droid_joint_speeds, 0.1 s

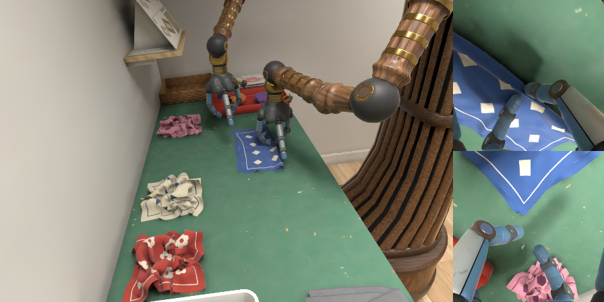R joints 30 84 -122 89 84 -58 56, 683 -147 99, 0 0 -100, 99 10 0, 29, tips 0 -24 179, 146 0 157, 0 25 179, -146 0 157. L joints 39 40 -104 103 38 -91 70, 499 7 18, 1 0 -100, -100 -1 -1, 13, tips 0 5 176, 146 0 157, 0 -27 179, -146 0 157. Torso joints 478. Base. Camera 706 1048 644, -1 -85 -52, -99 7 -10

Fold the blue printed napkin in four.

[0.00, 0.00, 0.00, 0.00, 0.00, 0.00, 0.00, 0.85, 0.000, 0.000, 0.000, 0.000, 0.000, 0.000, 0.000, 0.000, 0.000, 0.000, 0.000, 0.000, 0.03, 0.00, -0.08, 0.05, -0.16, 0.02, 0.07, 0.93, 0.000, 0.000, 0.000, 0.000, 0.000, 0.000, 0.000, 0.000, 0.000, 0.000, 0.000, 0.000, 0.000, 0.000, 0.000, 0.00]
